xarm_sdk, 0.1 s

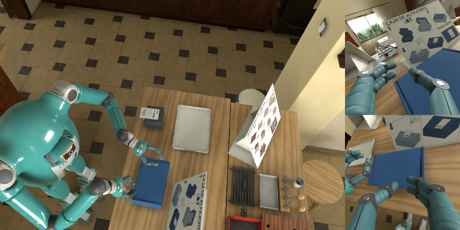R 494 9 938, 44 45 -77, 33 -89 -33, 16, tips 0 -17 145, 12 16 147, -12 16 146. L 547 197 925, 96 -16 -22, -24 -88 -41, 24, tips 0 21 145, 12 -20 146, -12 -20 146. Base. Camera 793 -366 2356, -17 51 -84, 92 39 5
right.set_servo_cartesian([494.1, 8.8, 937.9, -156.8, -32.6, 7.2])
right.set_gripper_position(108)
right.move_thumb(0.0, -17.1, 145.4)
right.move_index(11.5, 15.9, 146.6)
right.move_middle(-11.5, 16.0, 146.4)
left.set_servo_cartesian([546.9, 197.1, 925.2, -117.7, -62.4, -74.5])
left.set_gripper_position(160)
left.move_thumb(0.0, 20.7, 145.3)
left.move_index(11.5, -20.0, 146.5)
left.move_middle(-11.5, -20.1, 146.4)
base.move(0.0, 0.0, 0.0)

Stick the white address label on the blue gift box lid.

right.set_servo_cartesian([520.0, 16.3, 937.8, -151.7, -26.1, 0.7])
right.move_thumb(0.0, -17.0, 145.5)
right.move_index(11.5, 15.7, 146.6)
right.move_middle(-11.5, 16.5, 146.2)
left.set_servo_cartesian([509.3, 236.1, 916.6, -117.5, -54.5, -74.2])
left.set_gripper_position(159)
left.move_thumb(0.0, 20.8, 145.3)
left.move_index(11.5, -20.1, 146.4)
left.move_middle(-11.5, -20.5, 146.5)
base.move(0.1, -0.1, 0.0)
